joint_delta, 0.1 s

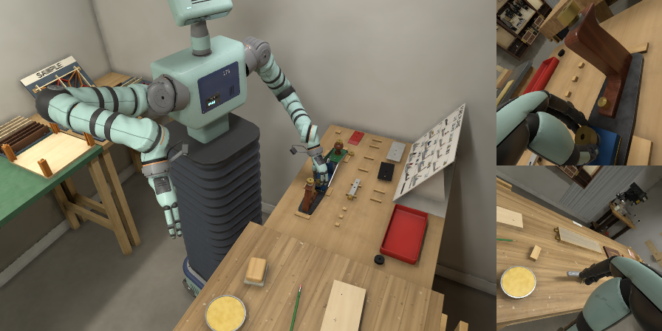R joints 30 114 -28 118 -121 73 -137, 396 -465 421, 0 0 -100, 87 -50 0, 81, tips 13 -10 103, 18 89 104, 3 90 105. L joints -2 39 -29 110 34 -61 39, 357 234 43, 1 1 -100, -96 29 -1, 20, tips 13 -22 104, 20 -54 105, 6 -55 105. Torso joints 431. Base. Camera 972 -768 1081, -55 54 -63, 72 69 -5

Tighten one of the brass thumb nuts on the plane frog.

R500499500499500500500500 L622654358444764681177483t501482495i499508497m499510496 B500500500
